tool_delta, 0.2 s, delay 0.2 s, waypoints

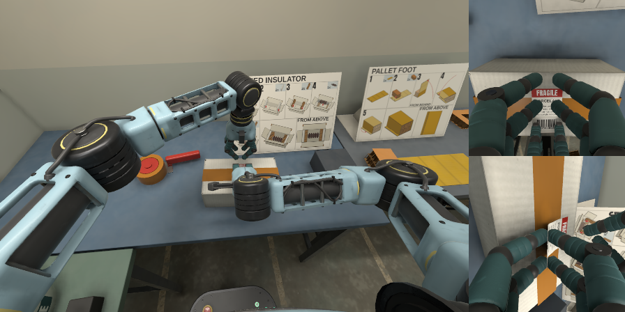R 23 471 310, -4 73 68, -4 -69 73, 0, tips 19 -5 131, 19 7 130, -19 6 131, -19 -6 131. L 18 448 393, 0 100 2, 100 0 3, 10, tips 19 14 131, 19 -13 131, -19 -13 131, -19 13 131. Base. Head -6 50. Camera 1410, 0 77 64, 100 0 0

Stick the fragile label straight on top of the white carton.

R500500500500500500500t500506498i500489494m500488494r500513494 L497502505500500500500t500501500i500500500m500500500r500501500 B500500500 E502501
